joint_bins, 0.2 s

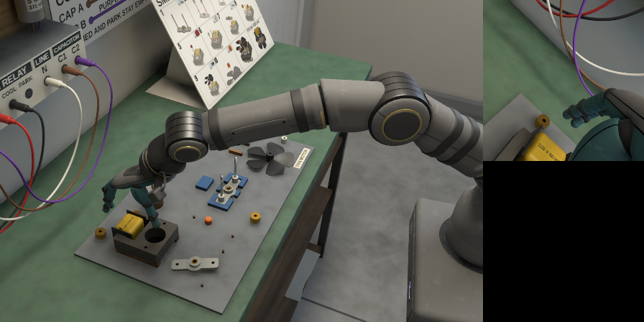R joints -16 52 0 55 -17 39 37, 679 161 942, 0 8 -100, 99 -15 -1, 81, tips 12 -11 103, 18 89 104, 4 89 105. Torso joints 531. Base. Camera 339 749 1608, 18 -75 -63, -96 -26 3

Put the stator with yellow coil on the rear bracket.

126 133 127 119 120 136 131 255 128 128 128 128 128 128 128 128 128 128 128 128 128
